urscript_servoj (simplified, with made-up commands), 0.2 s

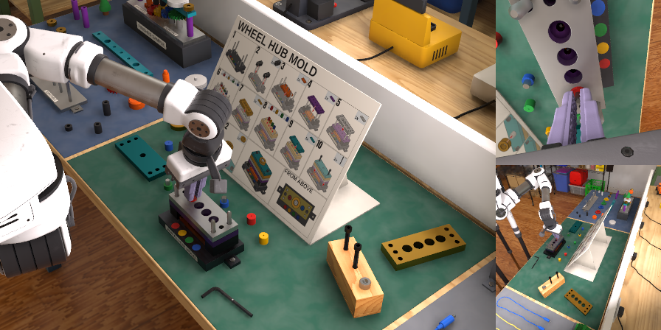R joints -75 107 92 134 87 91 32, 581 106 968, 0 28 -96, -100 1 0, 7. Torso joints 672. Base. Camera 56 -748 1861, 47 61 -64, 79 -61 0
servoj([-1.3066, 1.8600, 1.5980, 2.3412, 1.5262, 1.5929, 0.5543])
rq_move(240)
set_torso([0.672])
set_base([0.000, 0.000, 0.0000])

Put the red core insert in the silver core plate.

servoj([-1.3034, 1.8513, 1.6159, 2.3407, 1.5402, 1.5847, 0.5526])
rq_move(254)
set_base([0.000, 0.000, -0.0003])
